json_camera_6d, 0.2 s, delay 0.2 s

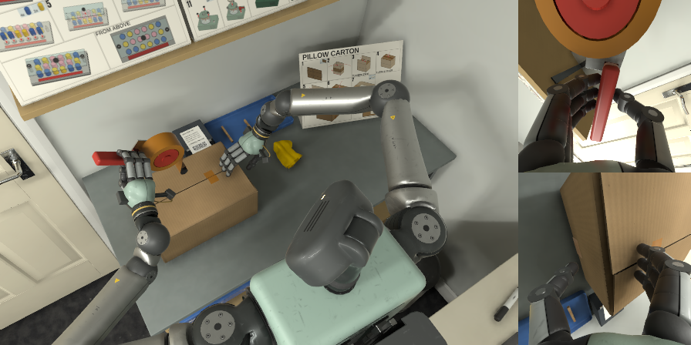R -68 -19 1355, -47 69 55, -72 5 -69, 90, tips 0 -50 145, 23 54 147, 0 57 147, -23 55 146. L -341 -33 1042, -41 -81 43, -56 59 58, 16, tips 0 19 144, 23 -13 146, 0 -15 145, -23 -17 146. Camera 1258, 1 -56 -83
{"right": {"position": [-0.068, -0.019, 1.355], "rotation": [0.508, 0.721, -0.471, -0.719, 0.054, -0.693], "gripper": 0.090, "thumb": [0.000, -0.050, 0.145], "index": [0.023, 0.054, 0.147], "middle": [0.000, 0.057, 0.147], "ring": [-0.023, 0.055, 0.146]}, "left": {"position": [-0.341, -0.033, 1.042], "rotation": [0.724, 0.003, 0.689, -0.556, 0.593, 0.582], "gripper": 0.016, "thumb": [0.000, 0.019, 0.144], "index": [0.023, -0.013, 0.146], "middle": [0.000, -0.015, 0.145], "ring": [-0.023, -0.017, 0.146]}}

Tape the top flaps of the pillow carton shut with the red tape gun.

{"right": {"position": [-0.067, -0.016, 1.358], "rotation": [0.508, 0.720, -0.472, -0.721, 0.057, -0.690], "gripper": 0.085, "thumb": [0.000, -0.048, 0.145], "index": [0.023, 0.051, 0.147], "middle": [0.000, 0.053, 0.147], "ring": [-0.023, 0.051, 0.146]}, "left": {"position": [-0.328, -0.036, 1.051], "rotation": [0.725, 0.002, 0.688, -0.555, 0.594, 0.583], "gripper": 0.002, "thumb": [0.000, -0.003, 0.134], "index": [0.023, -0.008, 0.144], "middle": [0.000, -0.006, 0.142], "ring": [-0.023, -0.002, 0.139]}}
